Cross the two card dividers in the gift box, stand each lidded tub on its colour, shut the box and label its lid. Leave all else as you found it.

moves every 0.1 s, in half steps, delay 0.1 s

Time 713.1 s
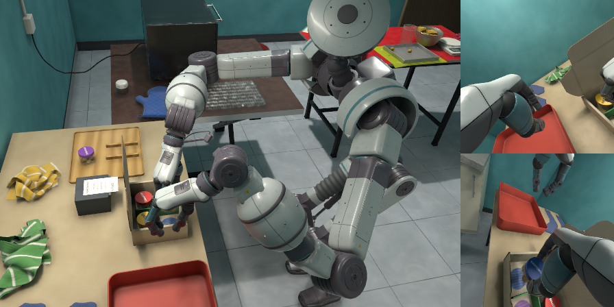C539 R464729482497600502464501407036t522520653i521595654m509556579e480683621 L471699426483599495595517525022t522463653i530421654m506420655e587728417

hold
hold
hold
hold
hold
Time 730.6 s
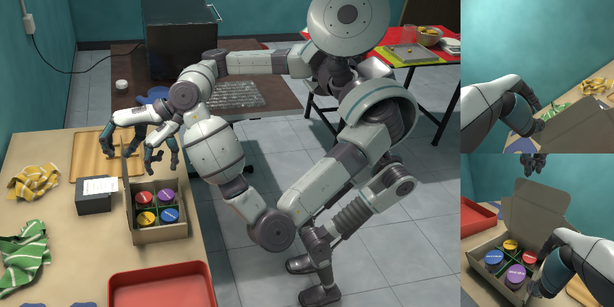C539 R453730518508595471411494454039t521518653i521598654m509554593e491695659 L431677474466593483590537522022t522463653i530421654m506420655e541716443

R500500500e498494499
hold
hold
hold
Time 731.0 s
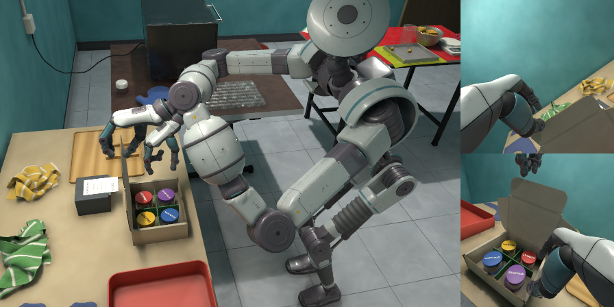C539 R452730518508595470410493456039t521518653i521598654m509554593e492695660 L431677474466593483590537522022t522463653i530421654m506420655e541717443

Rt500497501i501505501m499500505
Rt500488502i503515502m498505525
Rt500479501i505521501m497531551
Rt501479499i505524498m498558552
Rt501485498i504513498m499568534
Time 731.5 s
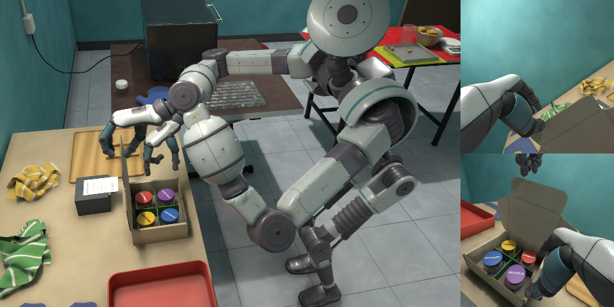C539 R452730518508595470410493456061t521506655i524613656m507559621e492695659 L431677474466593483590537522022t522463653i530421654m506420655e541717443

Rt500488497i504509498
Rm500521501
Rm500508499
hold
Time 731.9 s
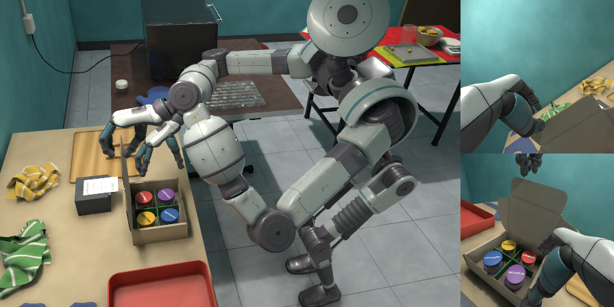C539 R452730518508595470410493456119t522488652i530629654m506626655e492695659 L431677474466593483590537522022t522463653i530421654m506420655e541717443

hold
hold
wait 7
R500502500t500508502i500497501m500497500 L500508500
R500504500t500511501i500494501m500493500 L501516498499498502500
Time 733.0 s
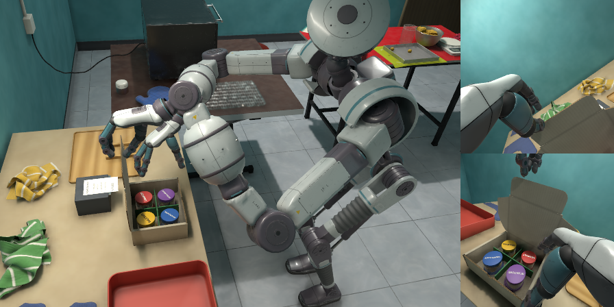C539 R452730518508595470410493456119t521486652i530630654m506630654e492695659 L431677474466593483590537522022t522463653i530421654m506420655e541717443

R499508502t500514501i500491501m500490500 L501530498
R500510500t500512500i500490500m500489500 L503538499
R500512500t500511500i500490500m500490500 L502542501
R500514500t500511500i500490500m500490500 L500538500t500498500i500501500m500502500
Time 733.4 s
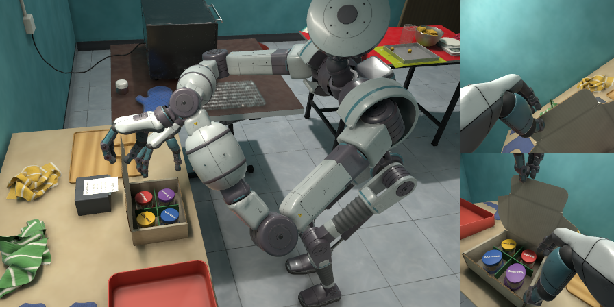C539 R452731518508595470410493456095t522503653i530618655m506618654e492696660 L431684474466592482590538523022t522463653i530421654m506420655e543720443

R500514500t500511500i500490500m500489500 L500530500t500494500i500505500m500505500
R500514500t500506500i500490500m500489500 L500522500m500505500
R500512500t500504500i500489500m500489500 L500510500t500495500i500505500m500505500
R500514500t500503500i500496500m500495500 Lt500495500i500505500m500505500
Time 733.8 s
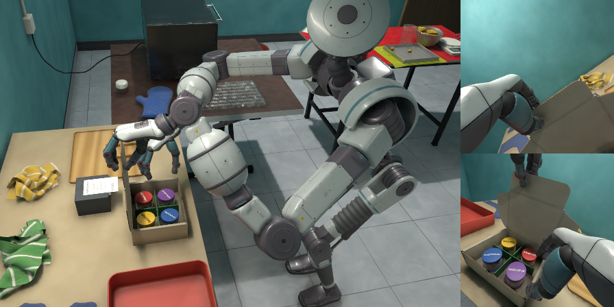C539 R452734518508595470410494456072t522513653i530605655m506605654e492698660 L431689474466592482590538523012t522458653i530425655m506425655e546724443

R502514501t500503500i500496500m500495500 Lt500495500i500505500m500505500
R502514501t500503500i500497500 Lt500495500i500505500m500505500
R500514500m500498500 Lt500495500i500505500m500505500
R500514500501502498500t499500500i500499500 Lt500500499i500505500m500501500
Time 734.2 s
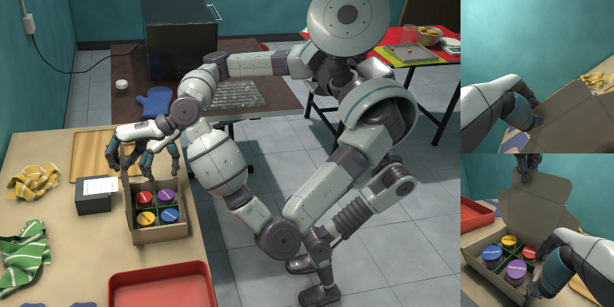C539 R453737518508595470410493456062t522517653i530599655m506599654e493699660 L431689474466592482590538523003t522454654i530431655m506430655e547724442

R500516500t500502500i500498500m500499500 Lt500492497i500504498m500502498
R500516500500500500500t500501500i500500499m499500500 Lt501485494i500508496m500504497
R500514500 Lt502479492i500510495m500506497
R500514500i500501500 Lt502481493
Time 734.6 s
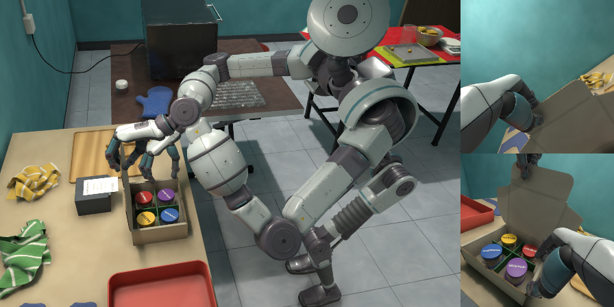C539 R453739518508595470410494456061t522517653i530598654m506598654e493701660 L431690474466592482590538523000t522452653i530433654m506431654e547724443

hold
Rm501500500
Rt498501500m501500501
R500514500
hold
Rm500501501
Rt497501500
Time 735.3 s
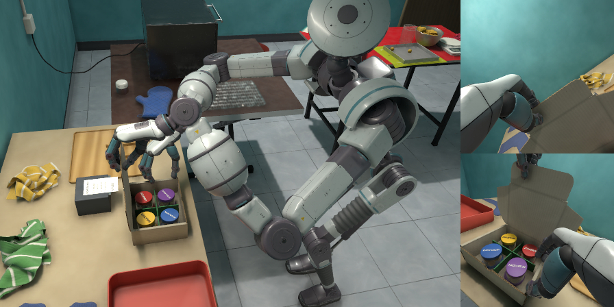C539 R452739518508595470410494457061t523517653i530599655m506598654e493701660 L431690474466592482590538523000t522452653i530433654m506432654e547724443

L498498499
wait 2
Rt496501500 L501500498500500506500
L504500500497500512500e518512488
Rt496502500e500500500 L509502499495500522500
Rm499502501 L512504503494500530500
